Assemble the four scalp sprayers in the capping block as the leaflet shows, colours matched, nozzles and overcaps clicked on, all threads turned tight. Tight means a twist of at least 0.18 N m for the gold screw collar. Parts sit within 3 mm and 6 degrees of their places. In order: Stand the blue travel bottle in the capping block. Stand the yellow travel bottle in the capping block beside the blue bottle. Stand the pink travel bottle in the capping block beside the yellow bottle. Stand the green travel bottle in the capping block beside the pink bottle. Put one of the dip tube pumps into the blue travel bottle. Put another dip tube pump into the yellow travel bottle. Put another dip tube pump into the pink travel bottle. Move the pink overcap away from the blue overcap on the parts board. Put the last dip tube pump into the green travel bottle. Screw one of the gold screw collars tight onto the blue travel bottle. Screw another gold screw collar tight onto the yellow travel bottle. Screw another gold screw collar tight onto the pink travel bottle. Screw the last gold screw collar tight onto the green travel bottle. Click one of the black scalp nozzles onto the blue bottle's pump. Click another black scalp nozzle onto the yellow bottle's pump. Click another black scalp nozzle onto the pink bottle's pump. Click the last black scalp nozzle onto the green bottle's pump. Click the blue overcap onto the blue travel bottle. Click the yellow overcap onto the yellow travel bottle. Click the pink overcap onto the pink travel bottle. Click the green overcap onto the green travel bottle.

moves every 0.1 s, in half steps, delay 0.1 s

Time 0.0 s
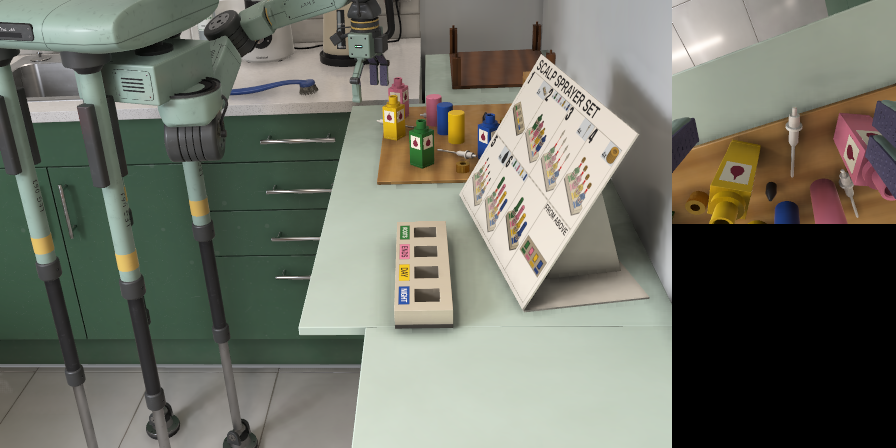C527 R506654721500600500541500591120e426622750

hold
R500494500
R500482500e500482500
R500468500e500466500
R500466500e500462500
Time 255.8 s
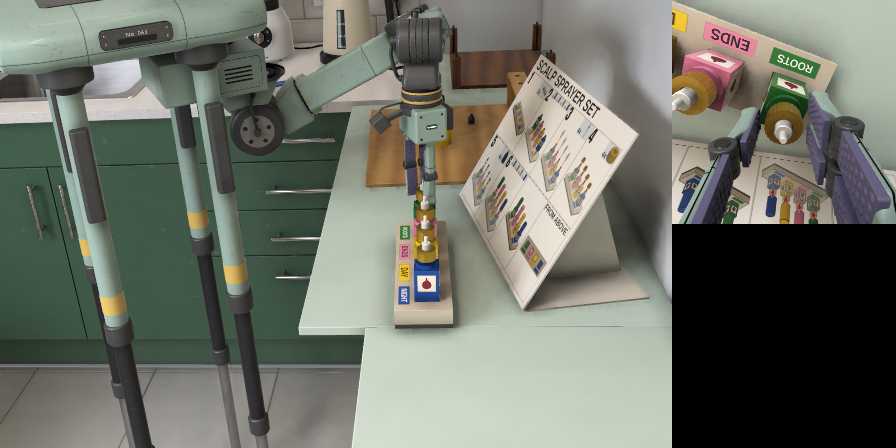C527 R525648569500600500454500589035e529606658

R500500500500470500500
hold
hold
hold
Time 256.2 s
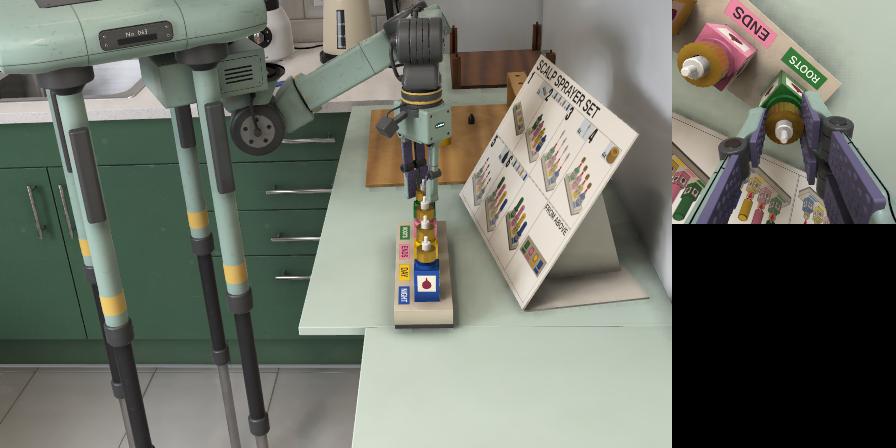C527 R525648569500600500443500582026e528605658

R500500500500500500500
hold
R500500500500508500500
R500500500500544500500
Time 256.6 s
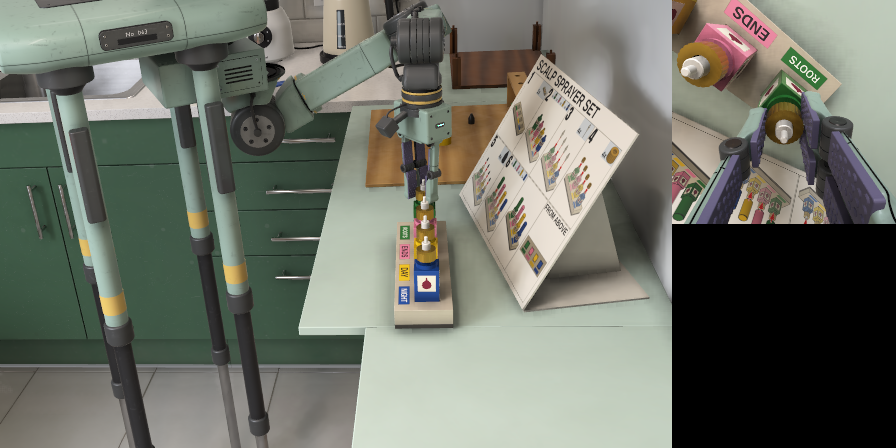C527 R525648569500600500445500583025e529605658

R500502500500578500500
R500502500500560500500
R500500500500526500500
hold
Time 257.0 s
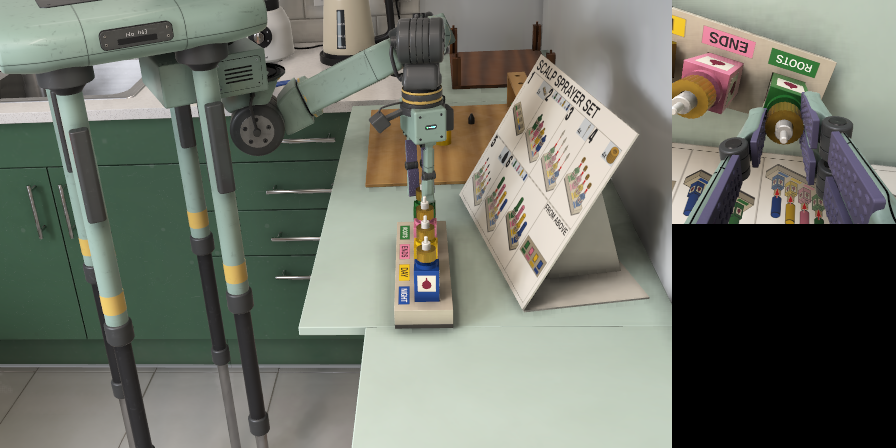C527 R525648569500600500480500598025e531610657

hold
R500502500500544500500
R500502500500588500500
R500502500500610500500e513534487
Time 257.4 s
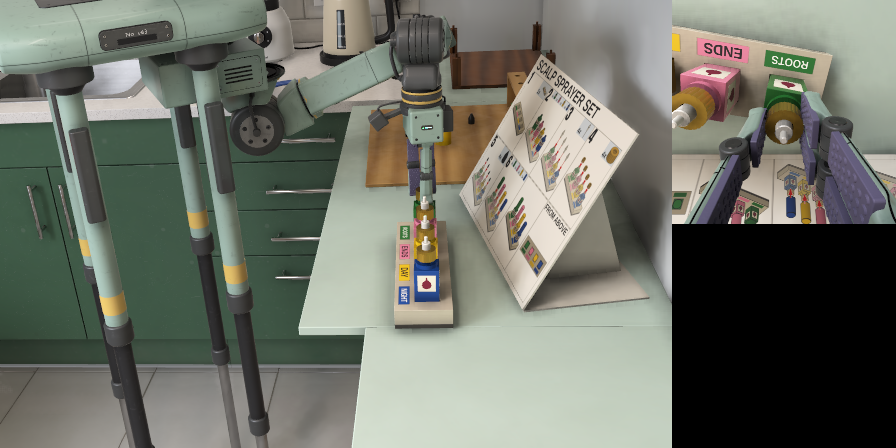C527 R525648569500600500510500599025e532613656

R500502500500610500500e504510495
R500502500500612500500e501502498
R500502500500612500500e501504498
R500502500500612500500e500500500
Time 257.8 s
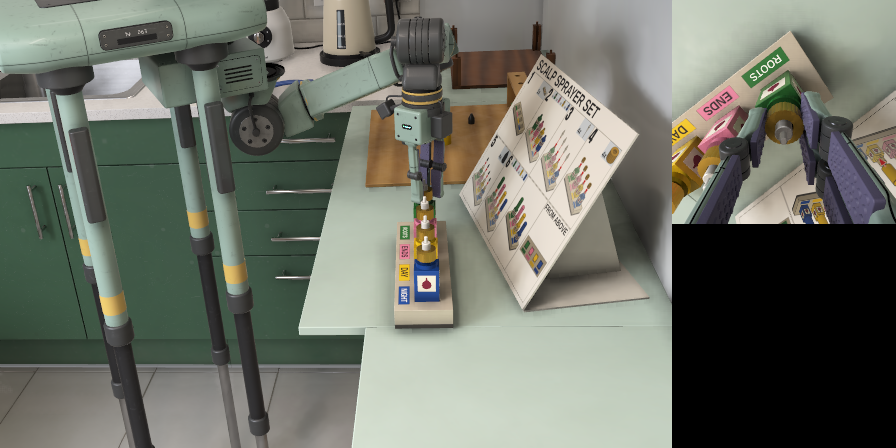C527 R525648569500600500579500562025e533615655

R500502500500612500500e501504498
R500502500500612500500e499496502
R500502500500612500500e500502500
R500502500500612500500e499498502
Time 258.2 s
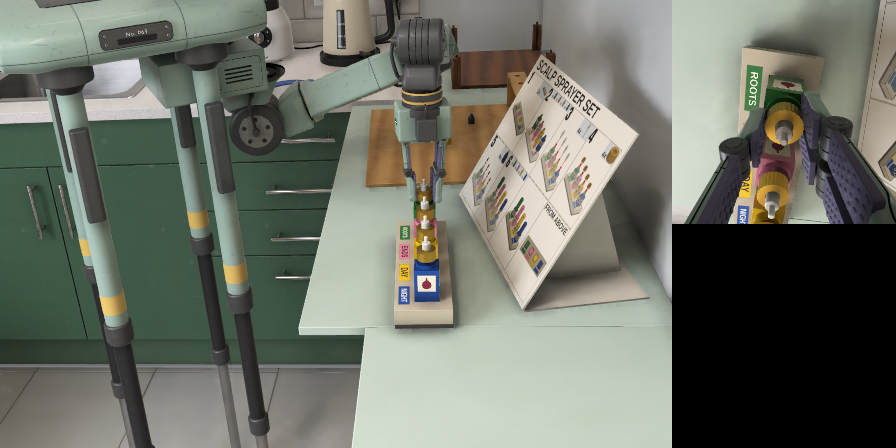C527 R525648569500600500599500486025e533615655

R500502500500612500500e502504501
R500502500500614500500e503506500
R500502500500612500500e500498503
R500502500500612500500e501504498
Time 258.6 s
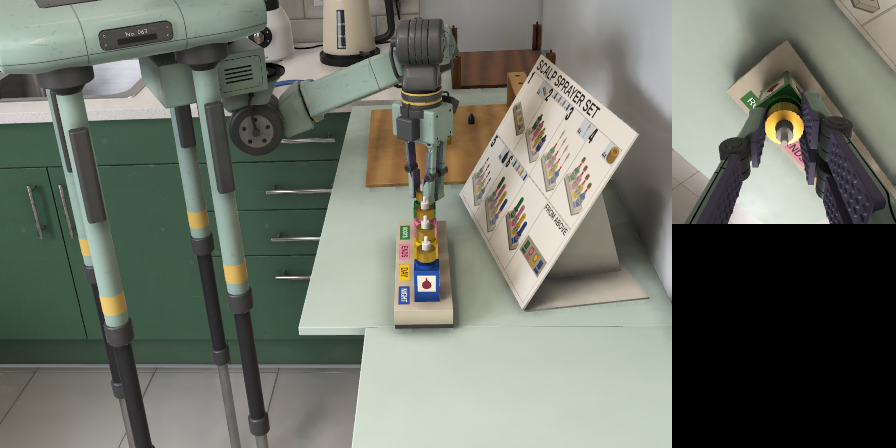C527 R525648569500600500558500418025e533615655

R500502500500604500500e498496503
R501500498500584500500e498494503
R500500500500558500500
R500500500500546500500
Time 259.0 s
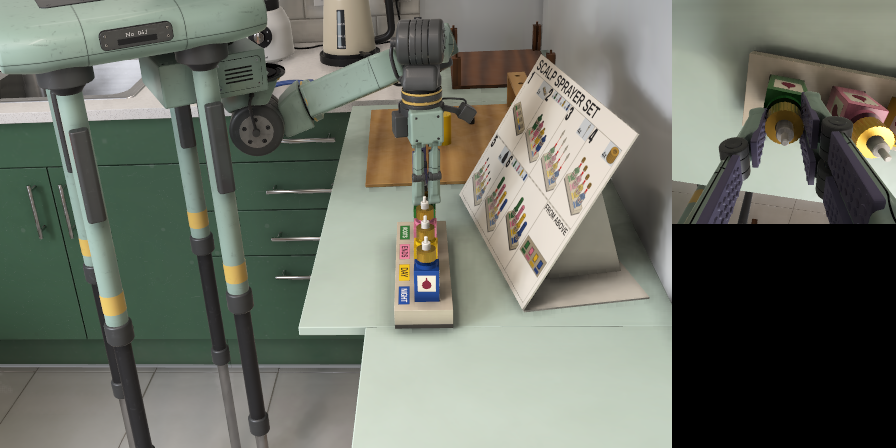C527 R525648569500600500501500400025e533615655

R500500500500542500500e502508497
R500500500500540500500e500500500
R500500500500542500500e494484508
R500500500499542502500
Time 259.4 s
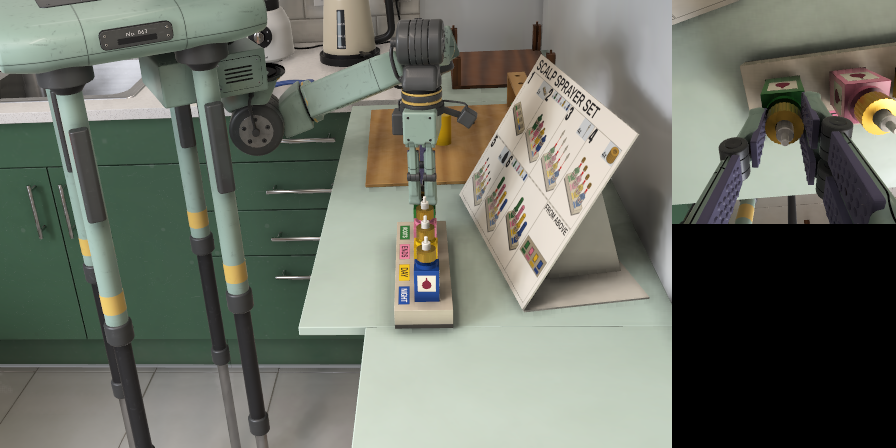C527 R525648569500600500473500404026e533615655

R500500500500544500500e500500503
R500500500500544500500
R498500499500544500500
R500500500500538500500e502508497
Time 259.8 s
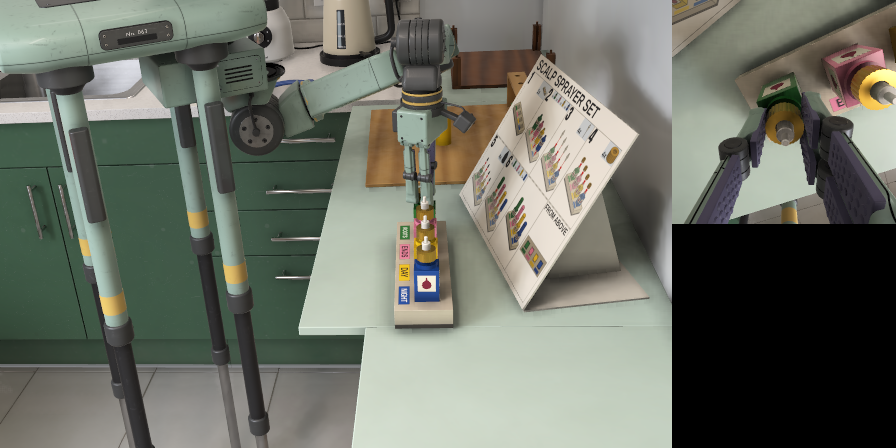C527 R525648569500600500449500414026e533615655

R500500500500532500500e498492503
R500500500500524500500e494484508
R500500500500518500500e494484508
R500500500
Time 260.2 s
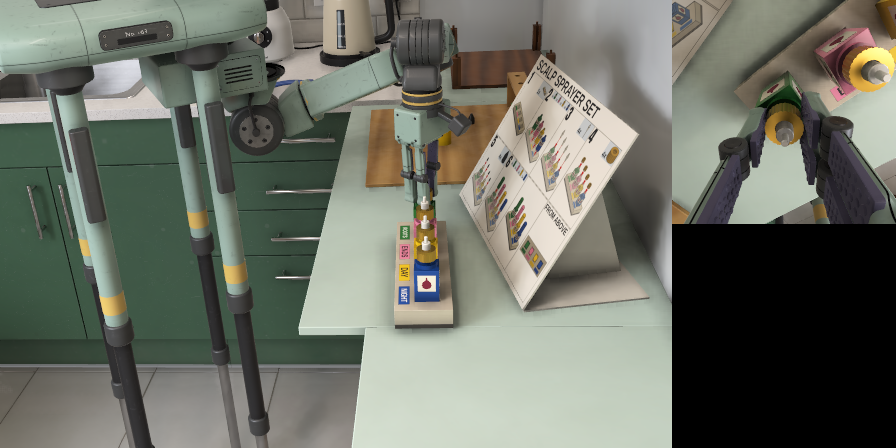C527 R525648569500600500433500426026e533615655

hold
hold
R500500500500502500518
hold
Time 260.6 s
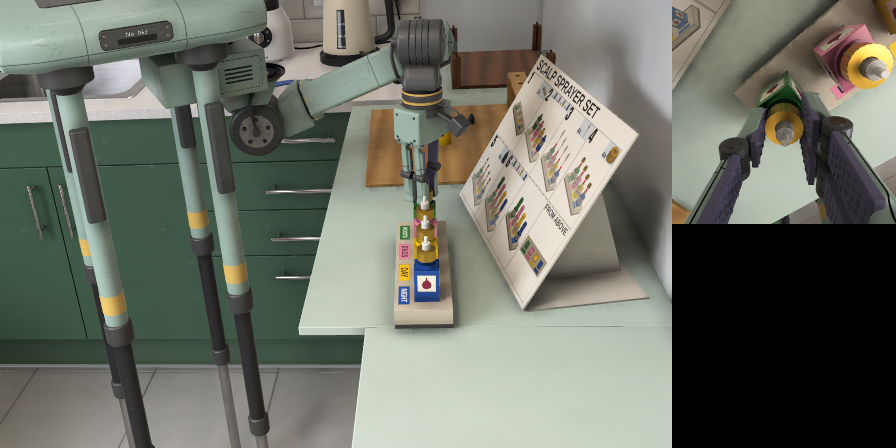C527 R525648569500600500431500428026e532613655

hold
hold
hold
hold
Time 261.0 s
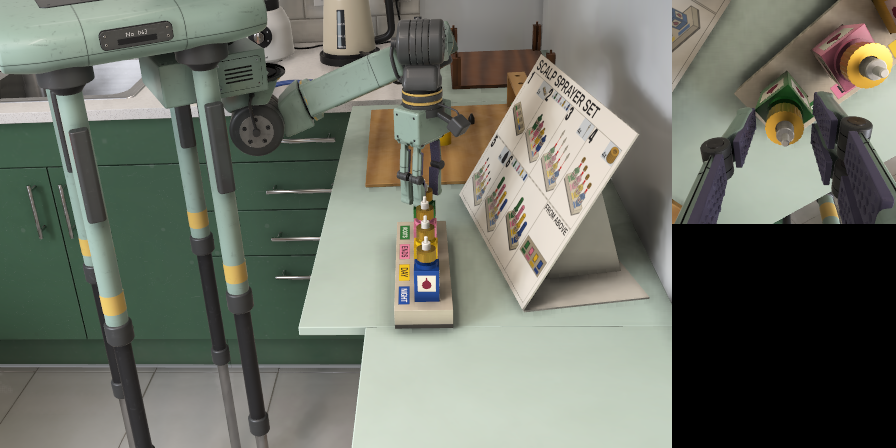C527 R525648569500600500430500428044e532613655

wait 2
R499474502
R499444504
R494426521500496500500e484462510
R489426543500490500500e484460530
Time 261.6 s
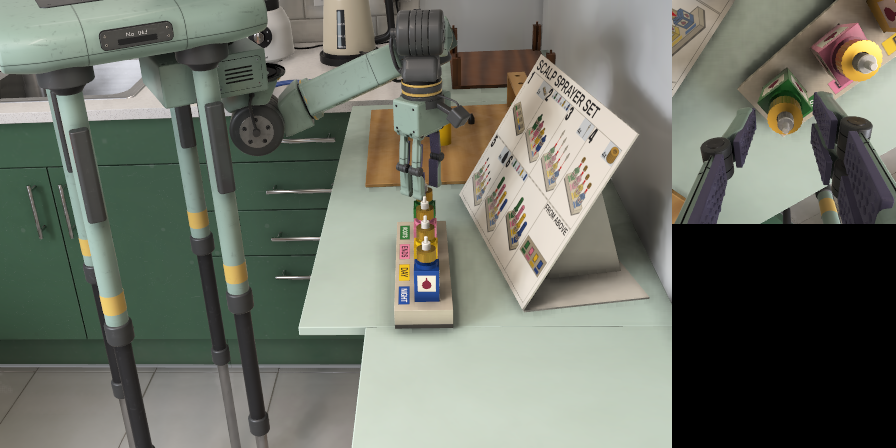C527 R525641570500600500430500428044e530609656

R484452572500484500500e489476563
R480482593500480500486e492492588
R477506607502478501500e490504602
R477514607502478501500e486510604
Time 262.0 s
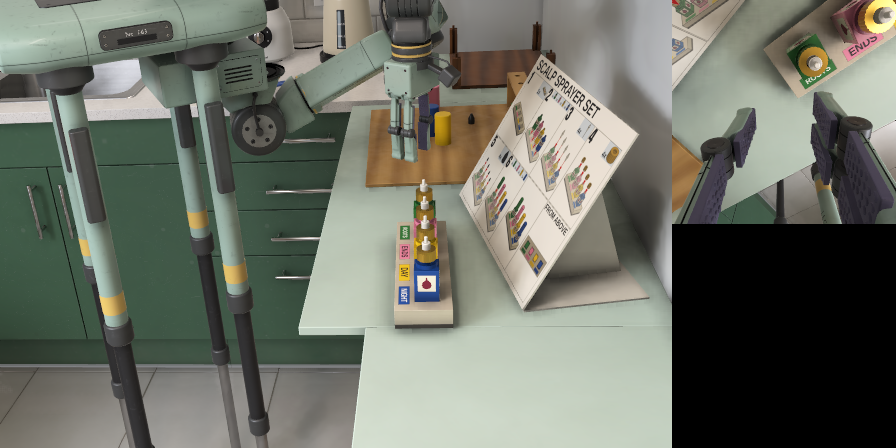C527 R522632583500600499438500422044e529606667

R478520608502476501500e481516608
R484522607502474501500e477522607
R498524608502474501500e470526606
R514524608502472501500e453516611
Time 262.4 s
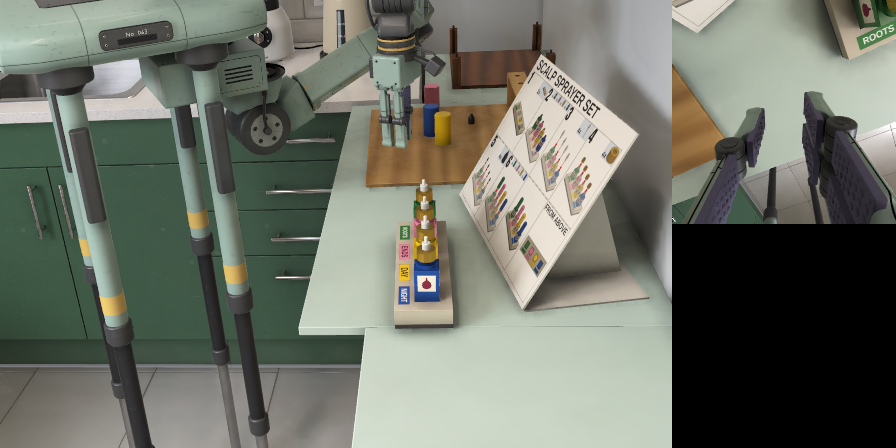C527 R517636608501600499454500411030e523610695

R535526604502470501500e440508608
R553524591502470501500e447512586
R573526578502470501500e451506566
R587524564502472501500e458494546
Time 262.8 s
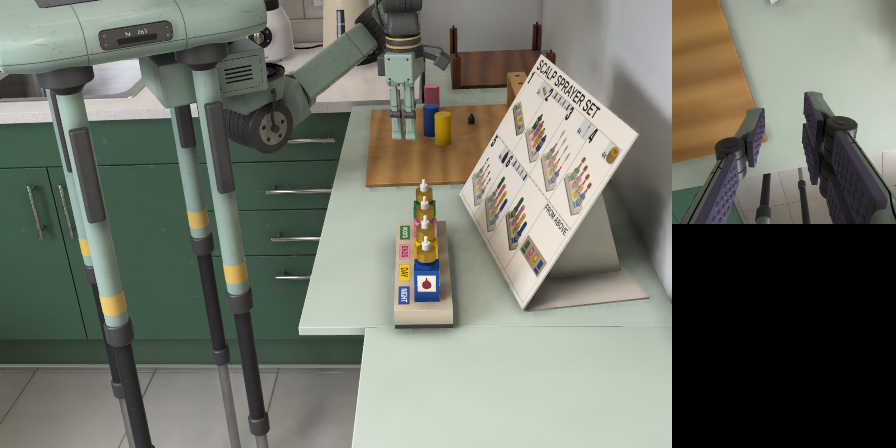C527 R525641628500600499474499403030e512613714

R597522551502474501500e476496524
R602518542500476500500e497506508
R605520538501476498500e510512497
R607520536501476498500e515512491
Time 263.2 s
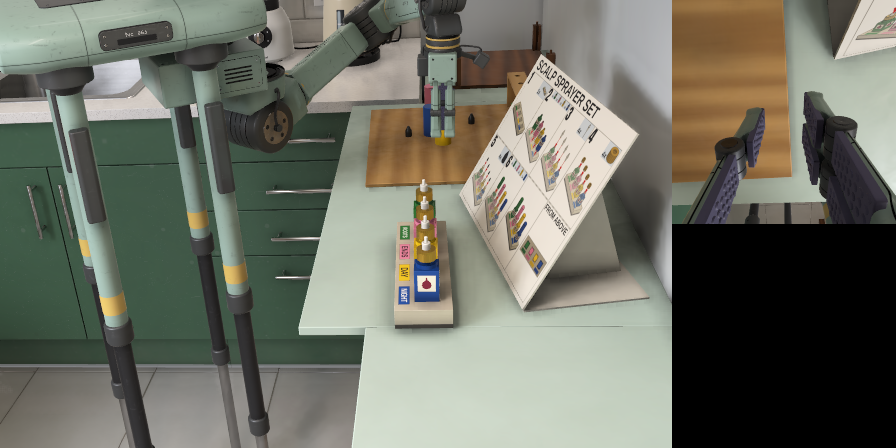C527 R546646639499600499492499400030e510613717

R599524533501478498500e517512488
R593528530501480498500e518516486
R562538518500488497500e512516494
R532544508500494497500e509524502
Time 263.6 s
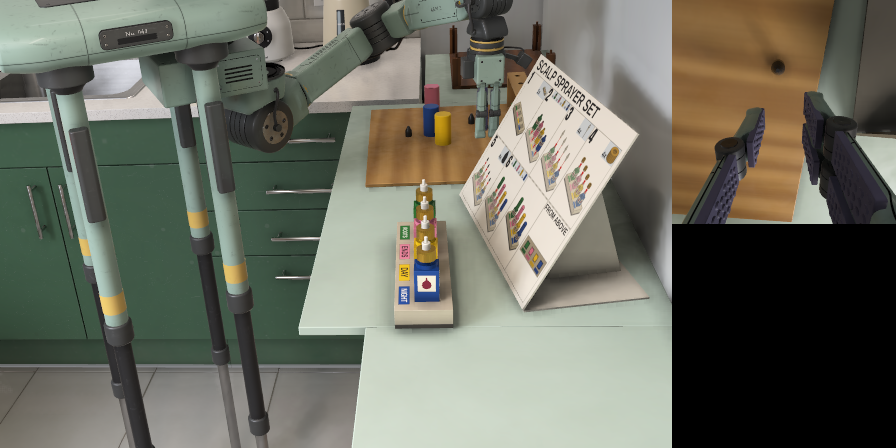C527 R565651646498600500508500400030e513617714

R510530500e502512504
Re502506501
hold
hold
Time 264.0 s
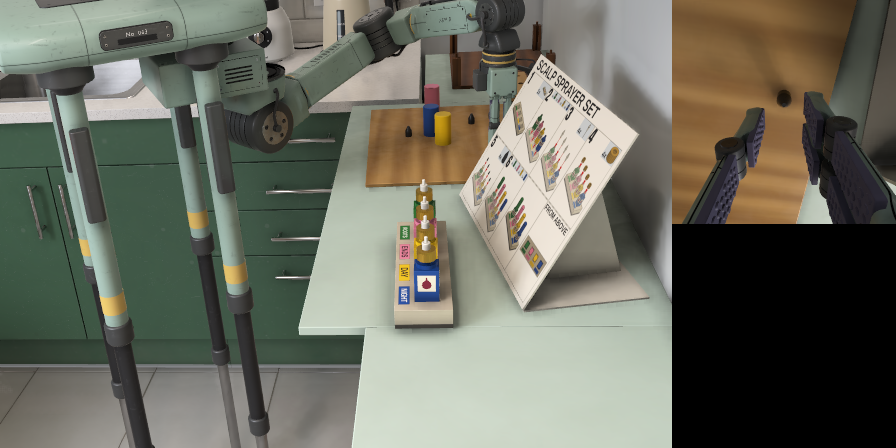C527 R568656646499600500509500400030e514618715

R500522500
R498544499
R498552499
R500546500e499516507
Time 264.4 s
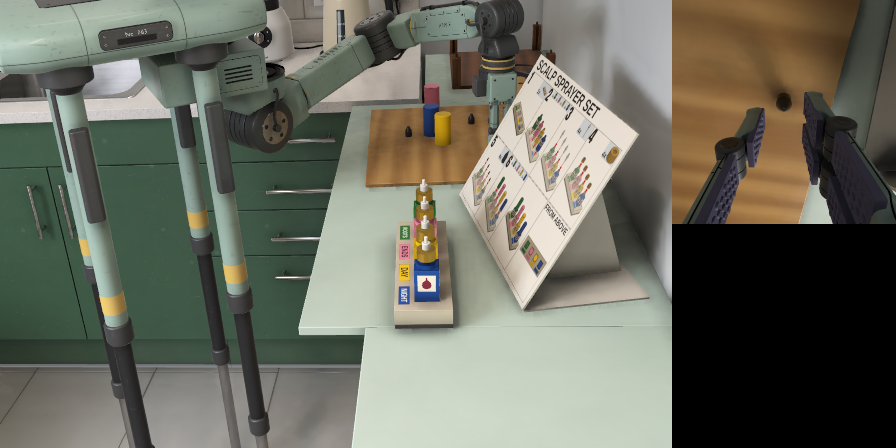C527 R567662646500600500509500400030e514623716

R500536500
R500528500
R500516500
hold
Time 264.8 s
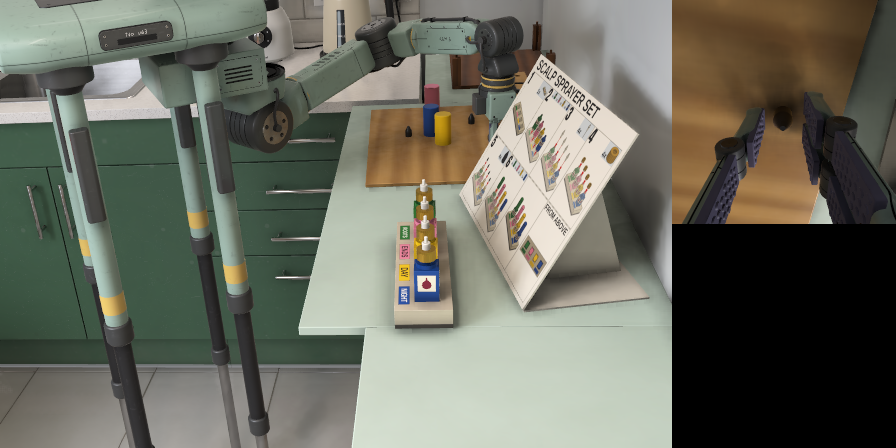C527 R567669646500600500509500400030e514625717

hold
R500500500500500500470
hold
hold
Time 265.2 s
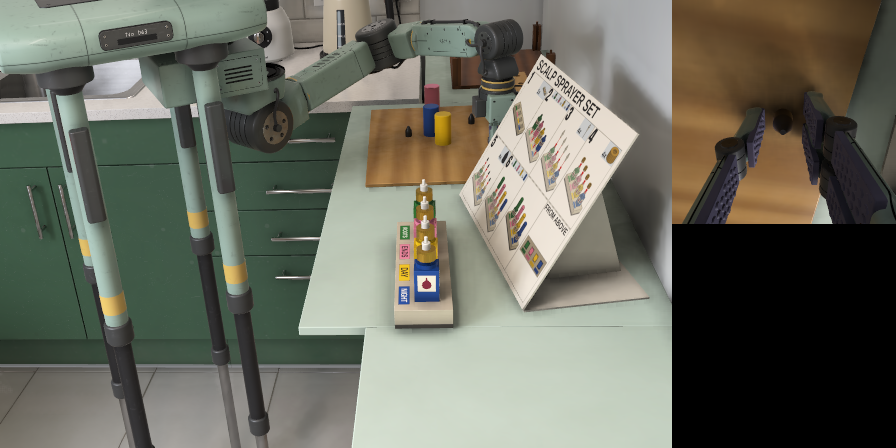C527 R567669646500600500509500400025e514625717

hold
hold
hold
hold
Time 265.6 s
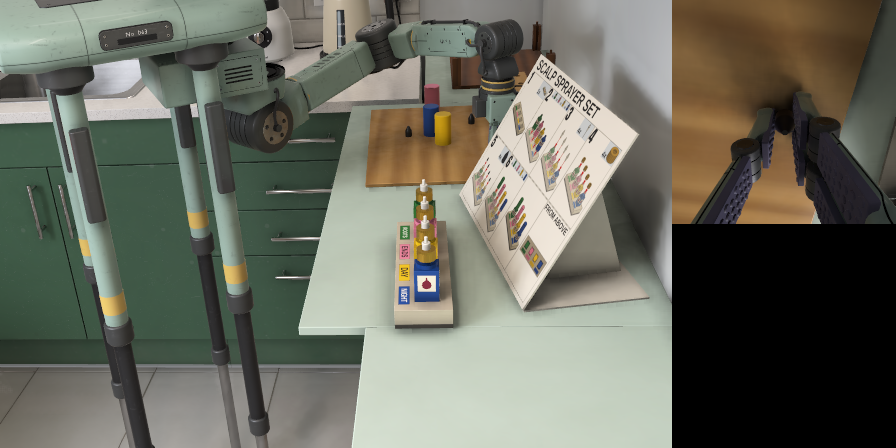C527 R567669646500600500509500400013e514625717

hold
hold
hold
R492476497
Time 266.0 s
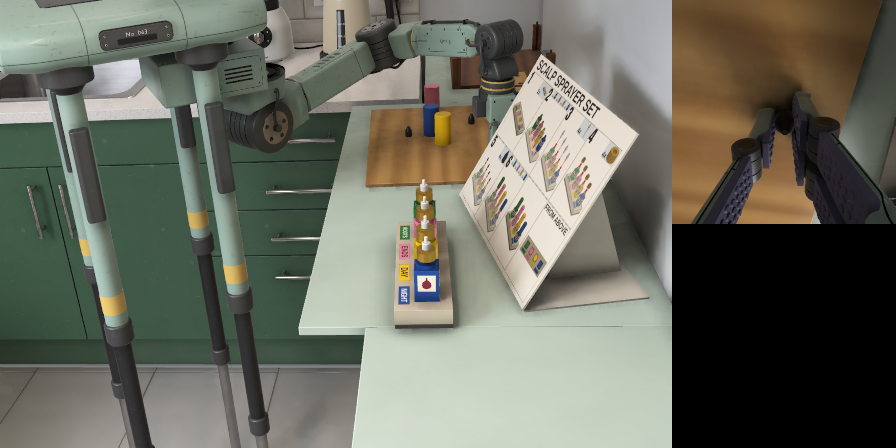C527 R567669646500600500509500400013e514625717

R479454488
R448452472e492470497
R422468456e492472497
R409478448e494474495
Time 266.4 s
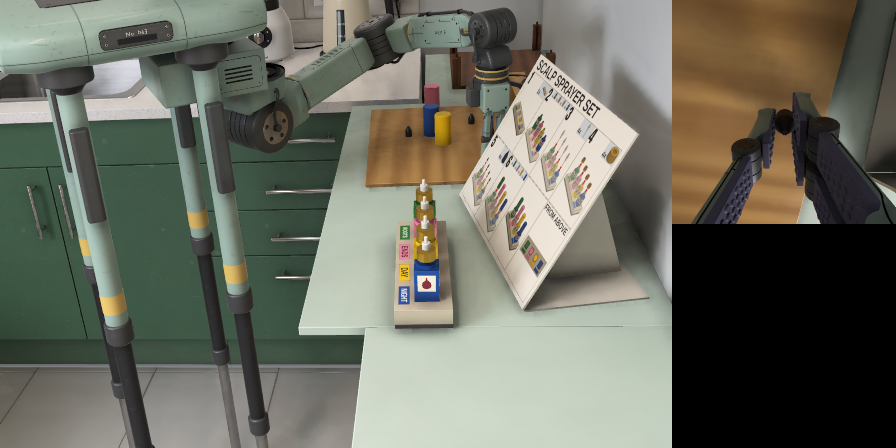C527 R560662642500600500509500400012e513620717

R404480444e497474490
R404480444e500474487
R404480444e503472480
R402480443e505468474
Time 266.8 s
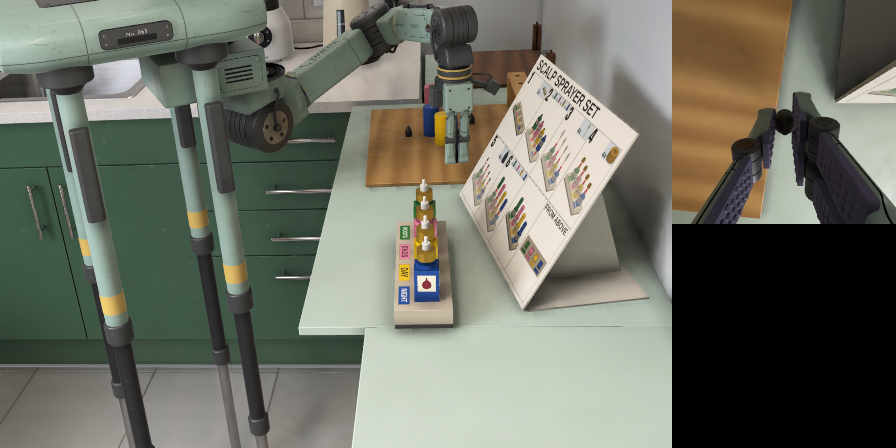C527 R540657631501600500509500400012e512614714

R405480443e508466468
R408478440e512464459
R411478435e528478446
R419476425e540486427
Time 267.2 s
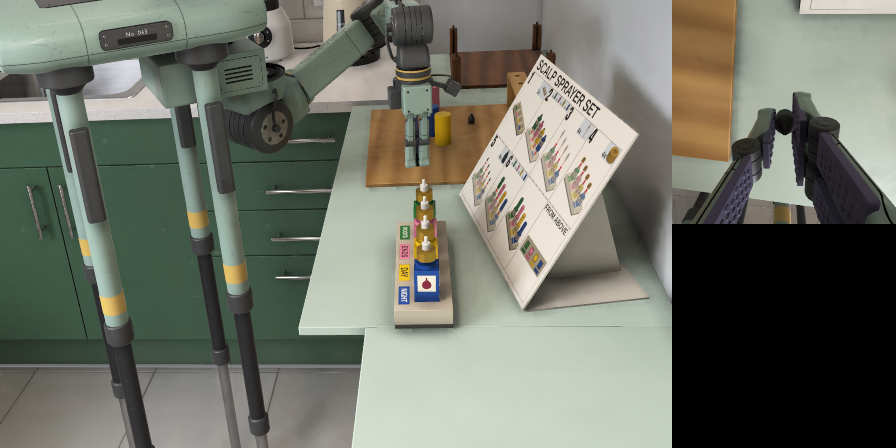C527 R523654620500600500509500400012e513608709

R427478419e548494410
R436476411e546492396
R446474404e543494384
R461474401e536496381
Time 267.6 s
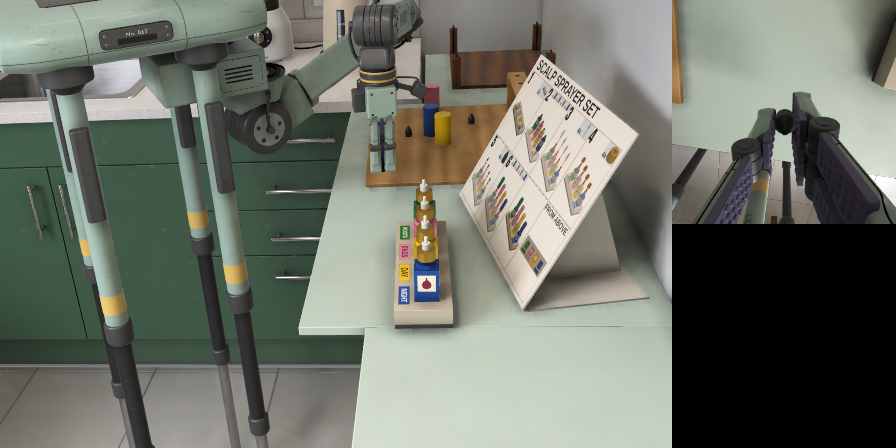C527 R506648601500600500509500400012e524605685

R474474395e523492381
R489476392e520504378
R501476389e510504381
R516480393e498496396
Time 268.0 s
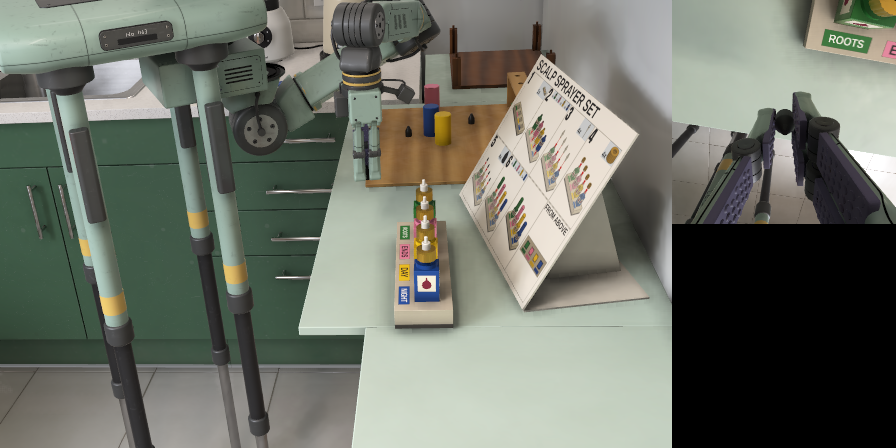C527 R502642579499600501509501400012e529605659

R524478392e487490403
R533480394e482492407
R538482397e478496409
R541480397e474498408
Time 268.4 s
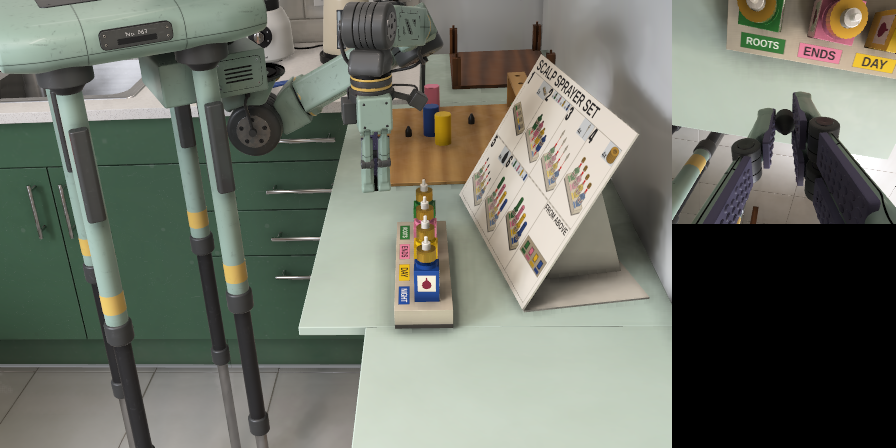C527 R507638557499600501509501400012e525603639

R542480395e466498404
R541480397e459500401
R541482397e447504397
R541486400e436508393
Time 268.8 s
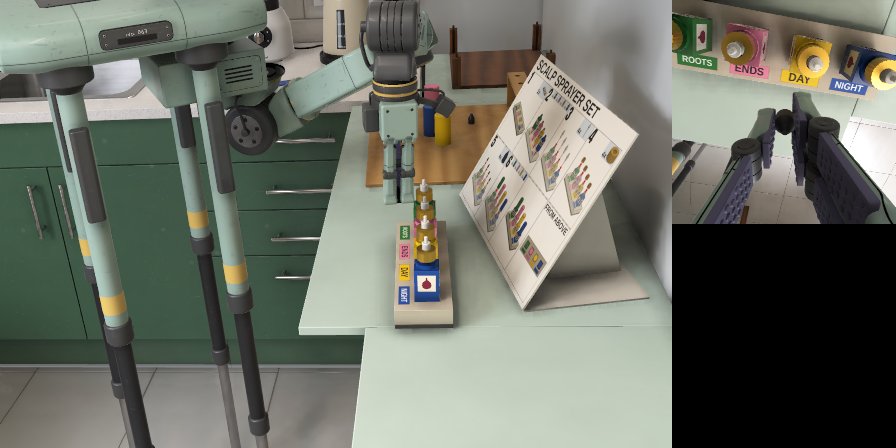C527 R514634538499600501509501400012e519603623

R538492407e427512396
R527510437e451514430
R516532467e487518472
R510530487
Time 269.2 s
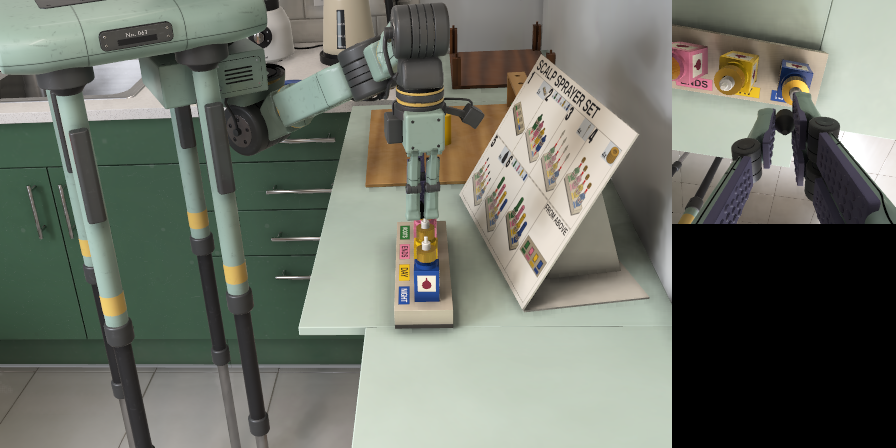C527 R520634519499600500509500400012e506607601

R505514497
hold
hold
R502512501
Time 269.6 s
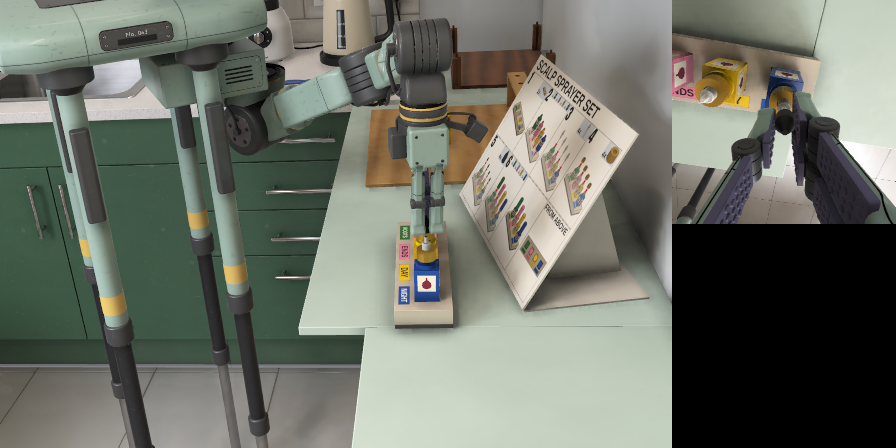C527 R521637518500600500509500400012e506608602

R500522503
R500524503
R502518501
R501520498
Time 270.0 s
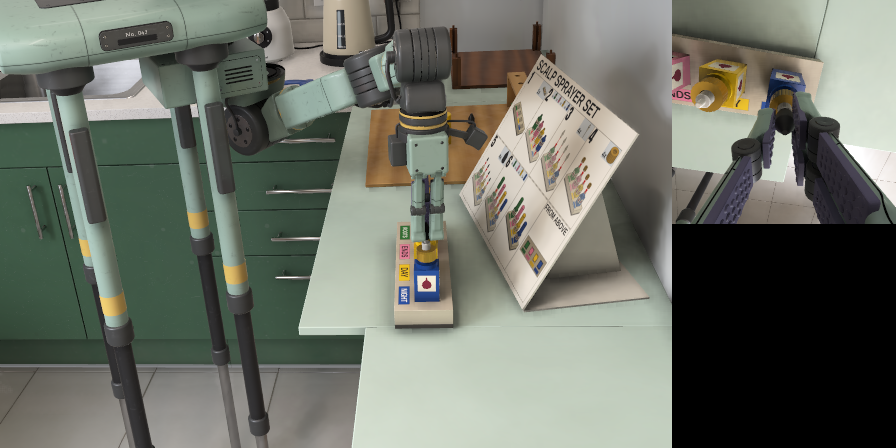C527 R521640519500600499509499400012e509609603

R501524498
hold
R502512501
R502502501
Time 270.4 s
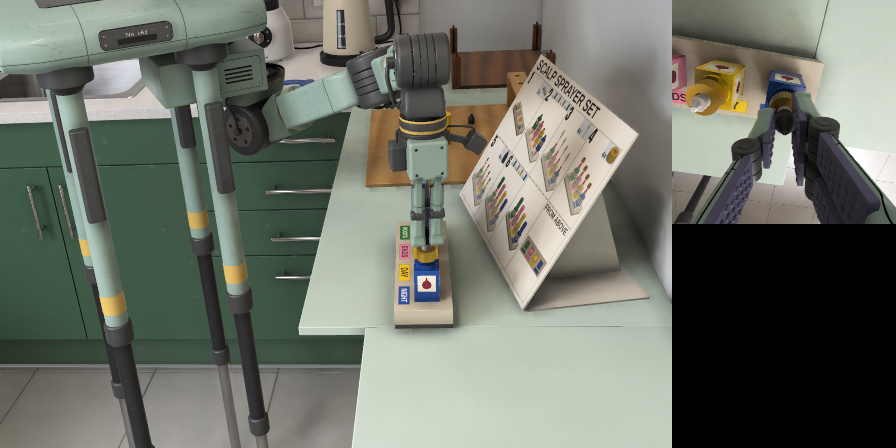C527 R521641519500600499509499400012e510610604

R502492501
R500482500
R498476499
R498484499
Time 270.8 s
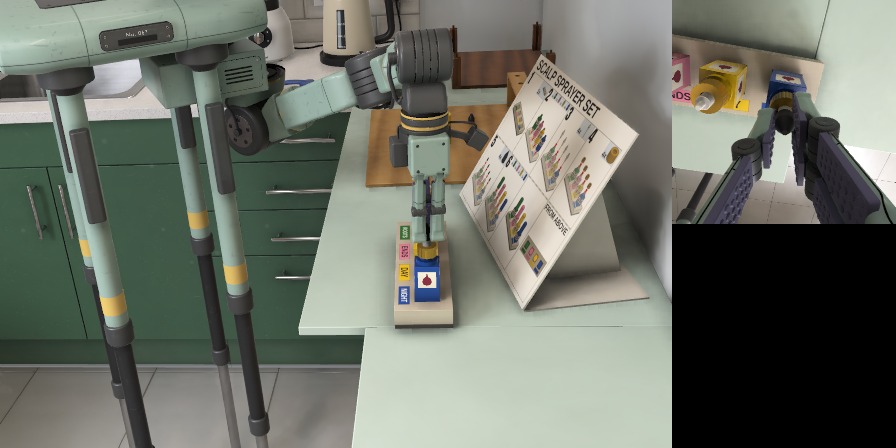C527 R521639519500600500509500400012e508609602

hold
hold
hold
R500508500
R500516500
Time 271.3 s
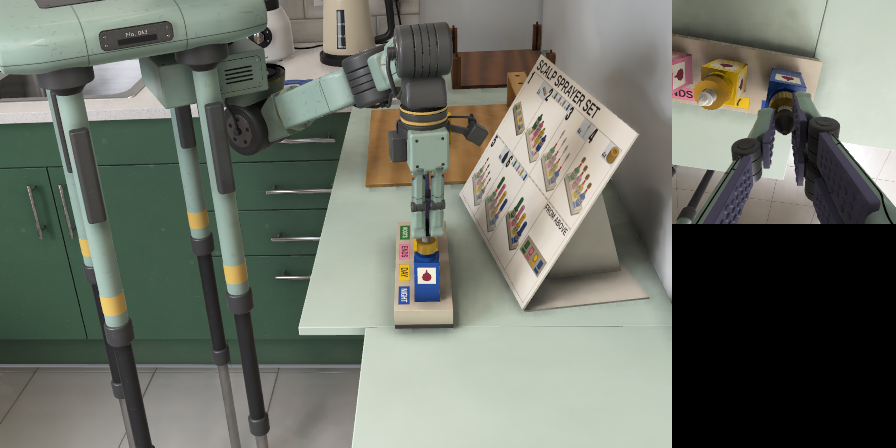C527 R521638519500600500509500400012e508609602

R500522500
R500522500500500500517
R500514500e505500504
Re502496504
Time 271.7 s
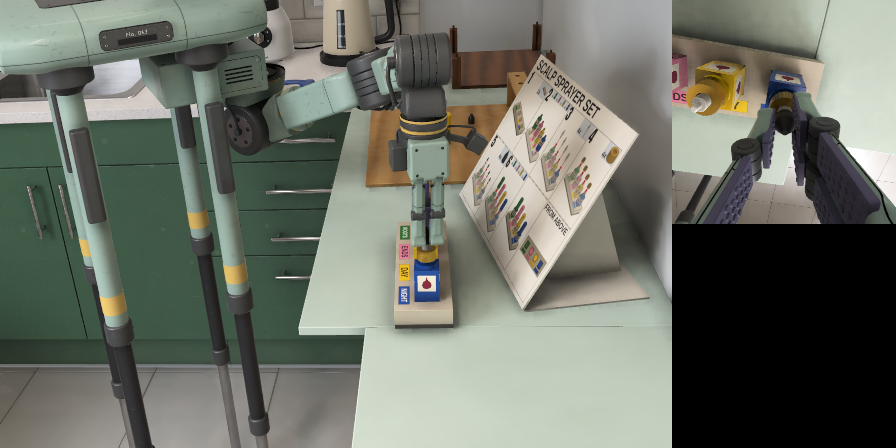C527 R521641519500600500509500400014e510610603

hold
hold
hold
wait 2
R500472500
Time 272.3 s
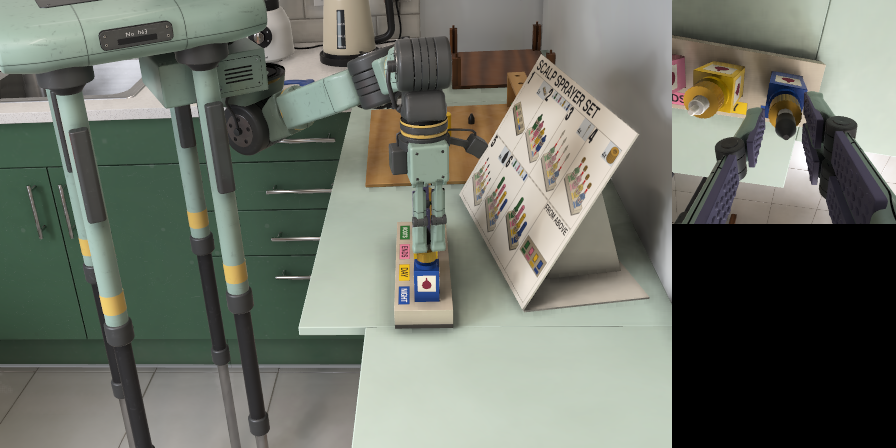C527 R521642519500600500509500400030e510610604

R499444504
R495424522
R492424545
R490450574e537464573
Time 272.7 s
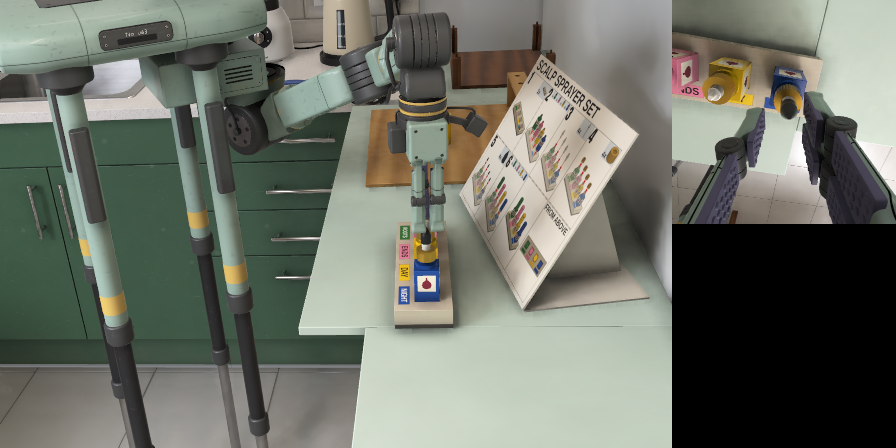C527 R521631522500600500509500400030e507604605

R485478596e559472606
R484502610e565484618
R482512613e558494617
R480516612e546498613
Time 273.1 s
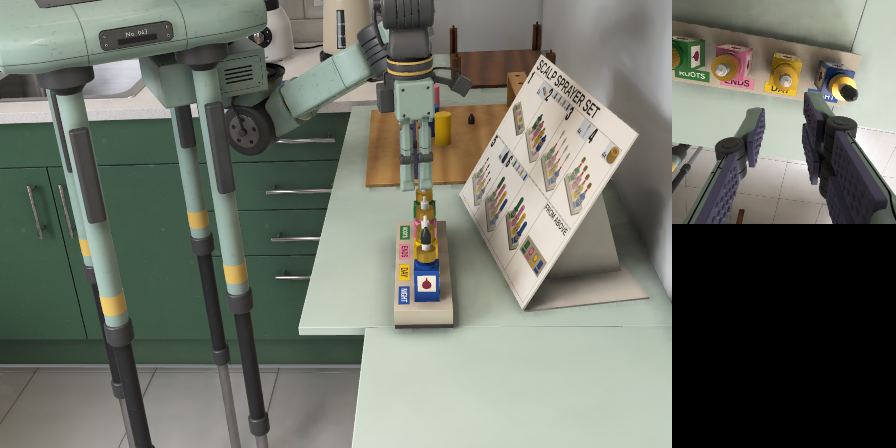C527 R518626539501600499509499400030e517600622

R480516612e536500610
R480516612e528504606
R482516613e522508607
R486516611e516512602
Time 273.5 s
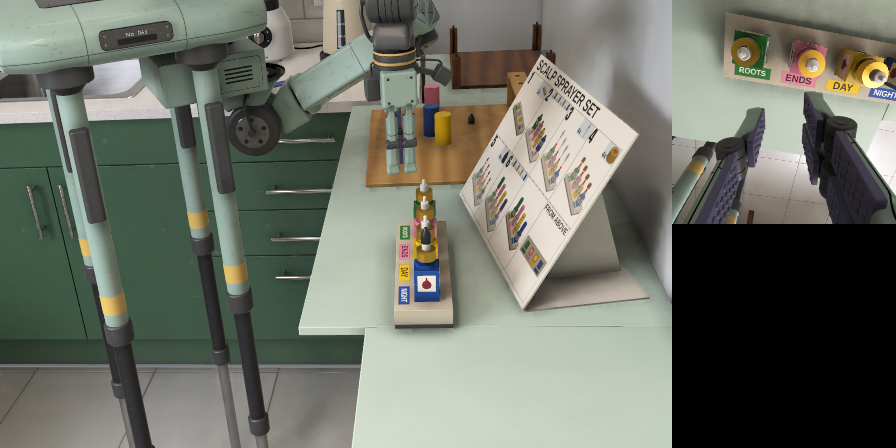C527 R514630565501600499509499400030e526600652

R489516614e511518606
R496516614e505524606
R503518615e502532607
R513518615e496536604
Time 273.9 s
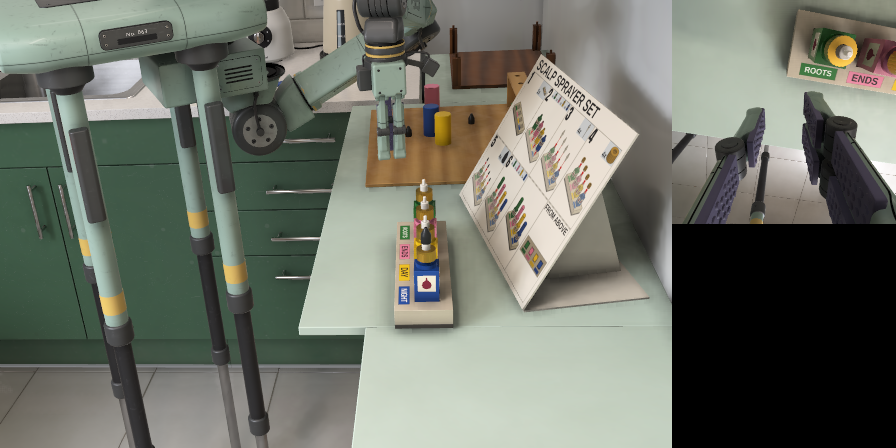C527 R512633588501600499509499400030e527605674

R521518611e488534605
R534520609e469518613
R543520603e460514606
R553520601e450508598
